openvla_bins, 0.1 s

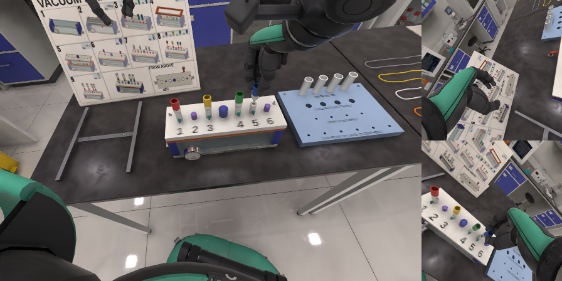R 96 -112 358, 5 56 83, -26 -79 55, 10, tips 14 33 125, 24 58 126, 7 58 125, -10 42 59, -21 41 53. L -202 -272 372, 6 56 83, -60 68 -42, 36, tips 15 -21 124, 24 -72 125, 7 -73 125, -10 -40 66, -22 -39 59. Base. Head 17 46. Camera 1231, -5 -56 -83

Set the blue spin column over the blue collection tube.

128 130 131 128 128 128 0 128 128 128 128 128 128 128 128 128 128 128 128 128 128 128 128 128 128 128 128 128 96 128 128 128 128 128 128 128 128 128 128 128 128 128 128 128 128 128 128 128 128
